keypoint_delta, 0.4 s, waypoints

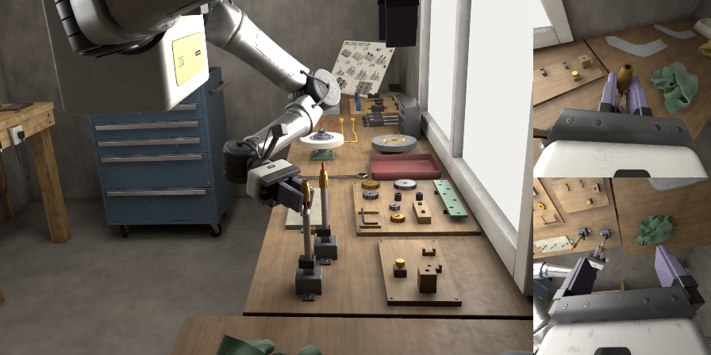R 177 67 771, 0 100 0, -10 0 -99, 94. L 41 366 923, 67 25 -70, -72 0 -70, 18. Camera 555, -2 33 94, 100 7 0

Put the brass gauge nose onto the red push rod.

R500499500 L500511500508500507494500494
